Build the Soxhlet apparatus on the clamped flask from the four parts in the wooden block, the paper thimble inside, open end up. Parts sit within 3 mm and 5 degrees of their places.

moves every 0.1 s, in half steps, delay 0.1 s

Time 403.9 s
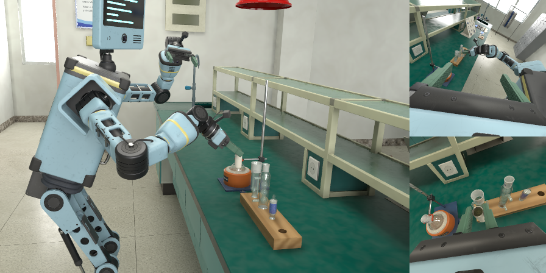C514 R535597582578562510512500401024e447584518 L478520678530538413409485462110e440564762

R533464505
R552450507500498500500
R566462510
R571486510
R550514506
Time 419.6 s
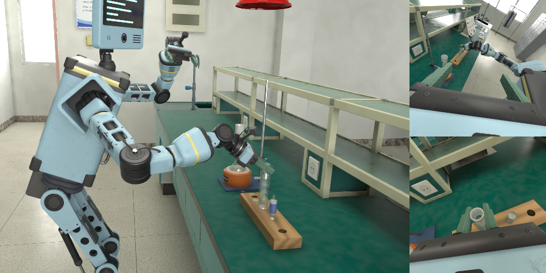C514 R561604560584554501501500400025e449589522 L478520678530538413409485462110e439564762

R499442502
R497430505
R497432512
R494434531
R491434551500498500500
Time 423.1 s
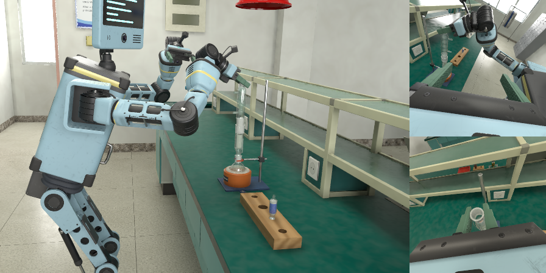C514 R545540639578555531537500407025e483561569 L478520678530538413409485462110e439564762

R500510500
R500510500
R500508500
R500508500
R498510499
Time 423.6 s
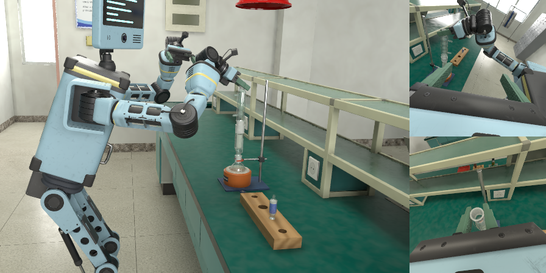C514 R545543639578555531537500407025e483564568 L478520678530538413409485462110e439564762

R498510499
R500510500
R500510500
R500510500
R500510500
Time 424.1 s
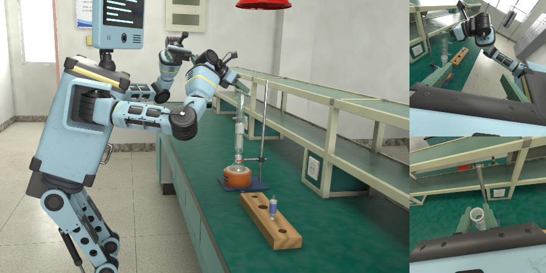C514 R544545639578555531537500407025e483565567 L478520678530538413409485462110e439564762

R499508502
R499506502
R499506502
hold
R502508501
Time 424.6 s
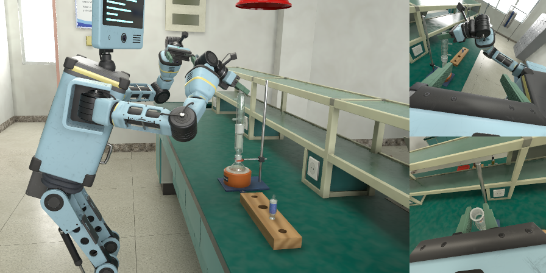C514 R544546639578554531537499407025e482566567 L477520678530538413409485462110e439564762

R500500500500500500500
R502500501
hold
R500500500502500501500
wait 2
R502500501500500500523
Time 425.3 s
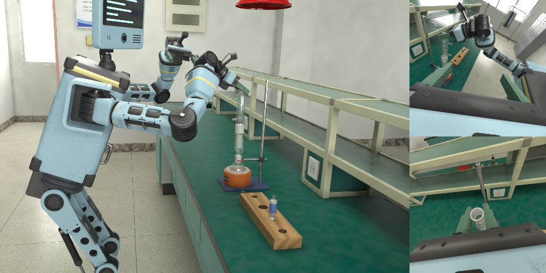C514 R544546639578554531537500407025e482566567 L478520678530538413409485462110e439564762

hold
R499500502
R500500500502500501500
hold
hold
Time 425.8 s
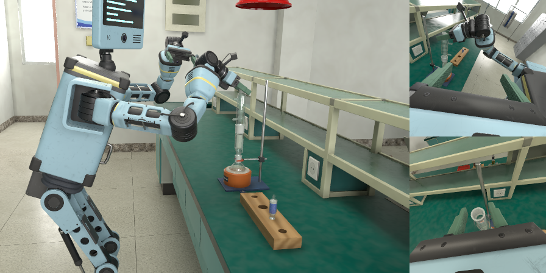C514 R545546639578554531537501407048e482566567 L477520678530538413409485462110e439564762

hold
R492496498
R483490494
R467476486
R451466477
R439462466500498500500
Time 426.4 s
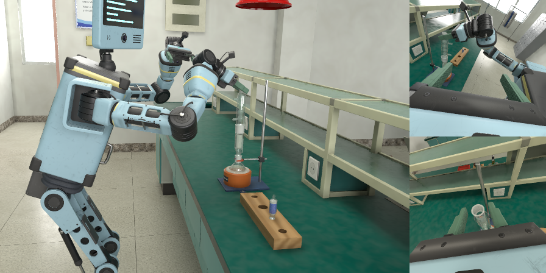C514 R539543637578554531537501407048e482564565 L478520678530538413409485462110e439564762

R437470456499494502500
R448494437499488502500
R461520419500484500500
R472538407500482500500
R479546406497484501500
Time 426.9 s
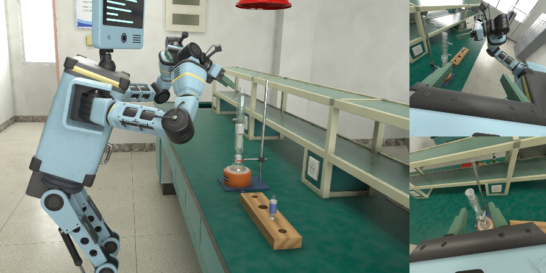C514 R526540624575554537544501410048e478567552 L477520678530538413409485462110e439564762

R490554411497490501500
R500560416
R514568420500502500500
R524572423500508500500
R530576428499512502500
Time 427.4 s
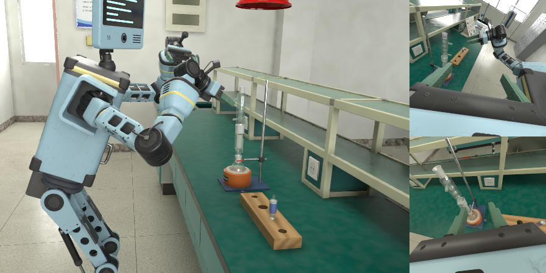C514 R525557598573555541550500413048e456580524 L477520678530538413409485462110e439564762

R533578431500516500500
R534578430500516500500
R532578429500516500500
R533576427500516500500
R533574427499516502500
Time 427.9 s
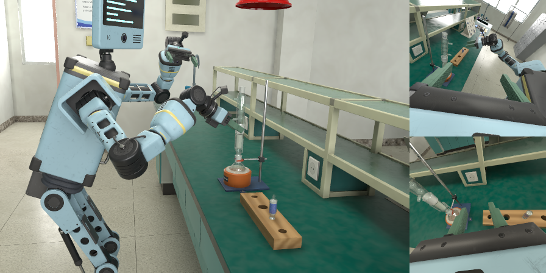C514 R534578579577555532538500407048e441584514 L477520678530538413409485462110e439564762

R532572424499514502500
R531572422500514500500
R530570419500516500500
R530568419500514500500
R528564418500514500500e481502493
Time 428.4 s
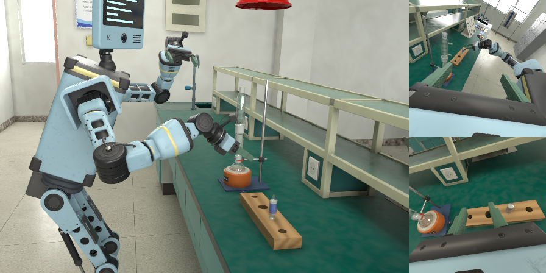C514 R542597558580556521525500403048e432585511 L477520678530538413409485462110e439564762

R528562418499514502500
R526556424499512502500
R520550434500510500500
R513532455498508499500
R508516475
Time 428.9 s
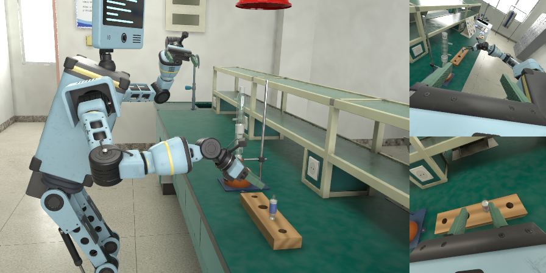C514 R549612538582556512515500401048e430587511 L478520678530538413409485462110e439564762

R503506490500502500500
hold
hold
hold
hold
R506506501
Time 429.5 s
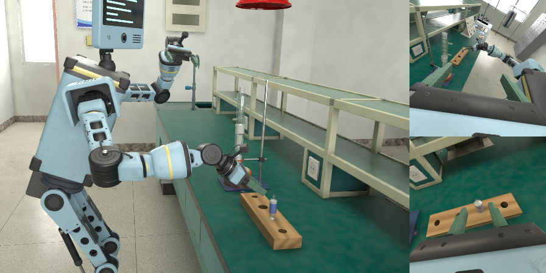C514 R549613537582556511514500401048e430587511 L478520678530538413409485462110e439564762

R513514504
R524528505
R533538505
R539546507500498500500
R540546508
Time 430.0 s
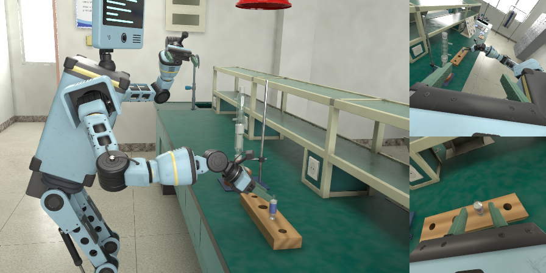C514 R556621538582556512514500401048e436594517 L478520678530538413409485462110e439564762

R539546507
R536542508500500500500
R526532506
R516518503
R506510501
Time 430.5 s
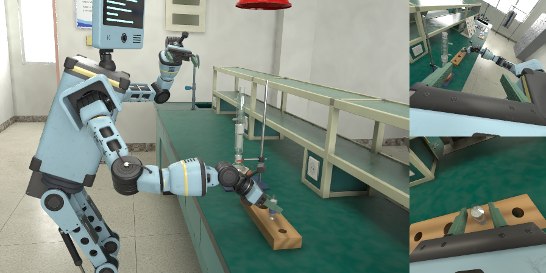C514 R564630539582556512515500401048e442599524 L478520678530538413409485462110e439564762

hold
hold
R500500500500500500471
hold
hold
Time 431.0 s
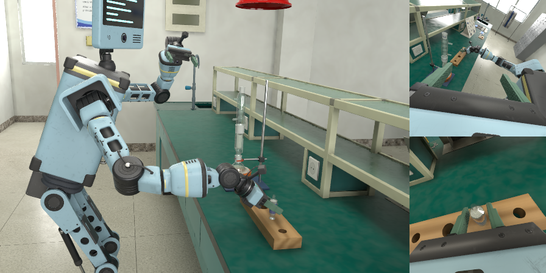C514 R565630539582556512515500401032e443599525 L478520678530538413409485462110e439564762

hold
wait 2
R500490500500500500490
R500478500
R500458500
R499442502
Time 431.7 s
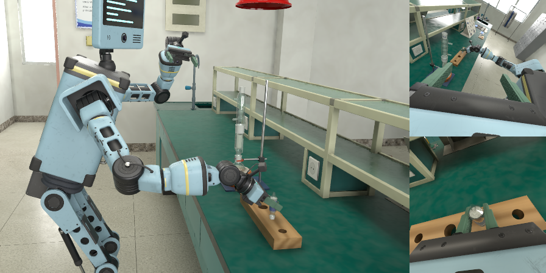C514 R565626539582556512515500401025e443598524 L478520678530538413409485462110e439564762

R497432507
R495430520
R489428541
R483426563500502500500
R481422573
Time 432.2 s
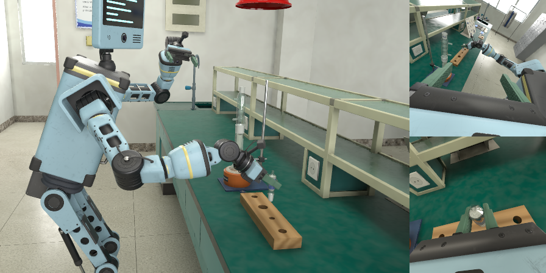C514 R563609546582556512514500401025e444594522 L478520678530538413409485462110e439564762

R479422576500502500500
R479424576
R478424578
R479422576500498500500
R478420578500496500500
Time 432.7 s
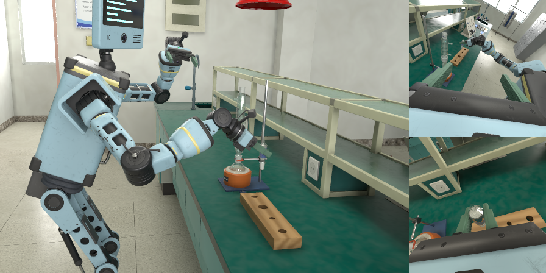C514 R556586568582556511513500401025e453591527 L478520678530538413409485462110e439564762

R479420576499494502500
R477418576502492501500
R477418576502492501500
R477420576500494500500
R474420576500494500500
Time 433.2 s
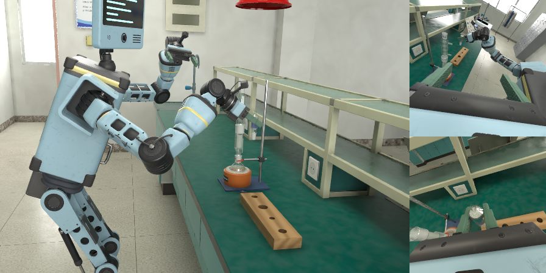C514 R551567587581556515518500402025e463585535 L478520678530538413409485462110e439564762

R475420575500492500500
R475418575500490500500
R474420574500490500500
R472418573500488500500e537438549
R471418575500486500500e530428543
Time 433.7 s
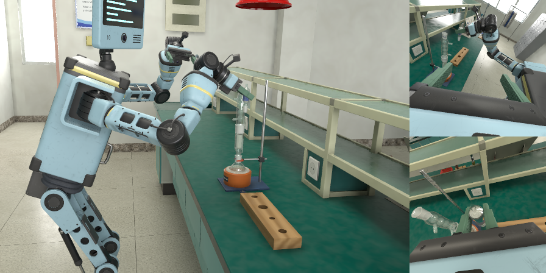C514 R544545607580556521526500403025e476573549 L478520678530538413409485462110e439564762

R470416572500486500500e525426545
R472418573500486500500e518420542
R483426578500488500500e514424549
R499438581500490500500
R522470579
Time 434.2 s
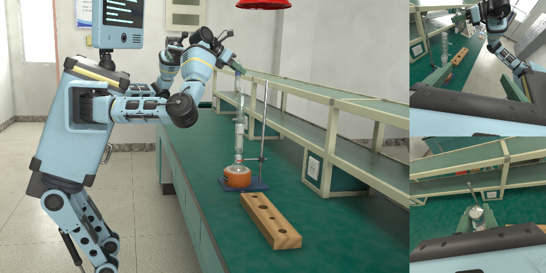C514 R538522629576557531537500407025e482550566 L477520678530538413409485462110e439564762

R539502567
R532518540501498498500
R514516513
R503510499
hold
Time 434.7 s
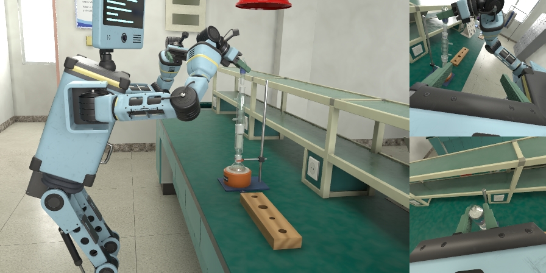C514 R544524638576556532539500408025e484550573 L478520678530538413409485462110e439564762

R500502500
hold
hold
hold
R498500499
R498504499
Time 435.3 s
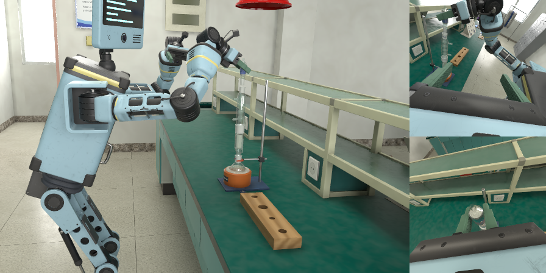C514 R544525638576556532539500408025e484550572 L478520678530538413409485462110e439564762

R498508499
R499510497
R501510498
R501510498
R500510500
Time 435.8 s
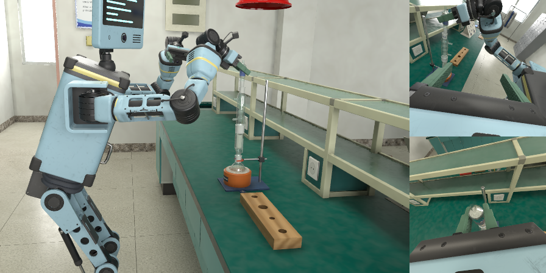C514 R544527638576556532539500408025e484552571 L478520678530538413409485462110e439564762

R500512500
R500512500
R500510500
R500510500500502500500
R500512500
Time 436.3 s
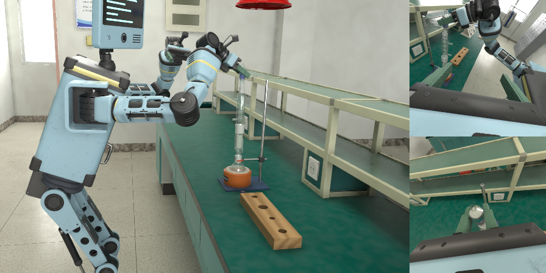C514 R544530638577556532538500408025e484554571 L478520678530538413409485462110e439564762

R500512500
R500510500
R500508500
R500508500
R500506500
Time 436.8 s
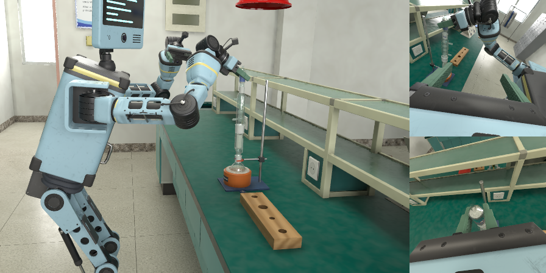C514 R544533638577556531538500407025e483555570 L478520678530538413409485462110e439564762

hold
hold
R500500500500500500500
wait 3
R500500500500500500523
hold
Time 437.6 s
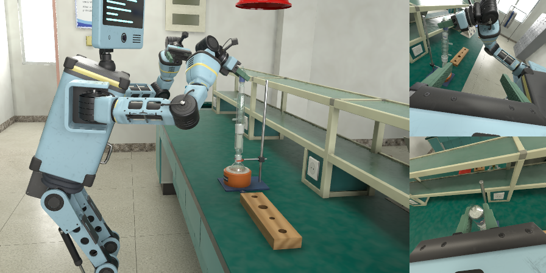C514 R544533638577556531538500407031e483556570 L477520678530538413409485462110e439564762

hold
hold
hold
R496500498
R491498496499500502500
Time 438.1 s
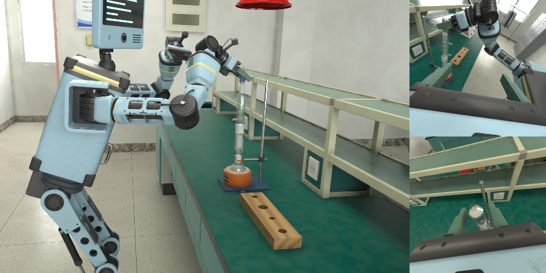C514 R544533638577556531538500407048e483556570 L478520678530538413409485462110e439564762

R478488490
R465476485
R452472479
R444474478e494480475
R433478473e487464454
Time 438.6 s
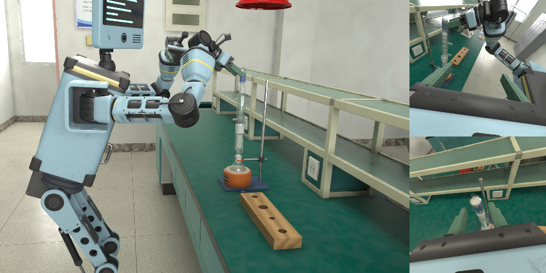C514 R535528634577556531538500407048e483554567 L477520678530538413409485462110e439564762

R423482467e477454432
R423488467500498500500e473452432
R432494472e471456440
R453496482e479468461
R476496491500500500500e490484484
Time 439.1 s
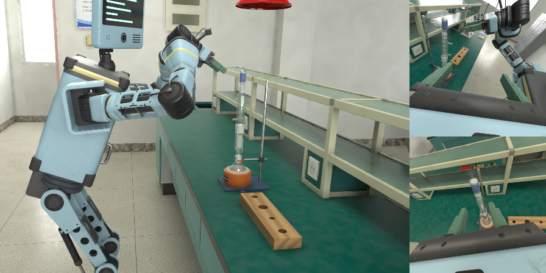C514 R515524626577556532538500408048e476542550 L477520678530538413409485462110e439564762

R490502497
hold
hold
hold
hold
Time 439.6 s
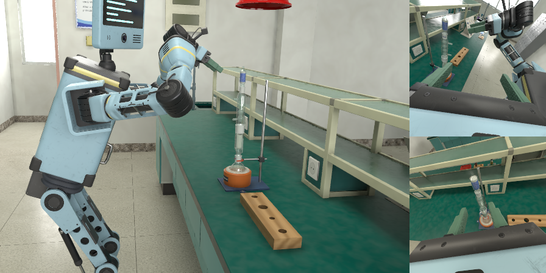C514 R514524626577556532538500408048e476541549 L477520678530538413409485462110e439564762

hold
hold
hold
hold
hold
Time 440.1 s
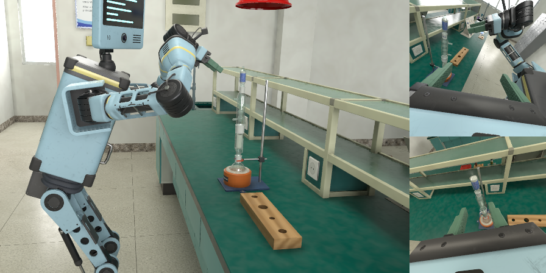C514 R514524626577556532538500408048e476541549 L478520678530538413409485462110e439564762

done
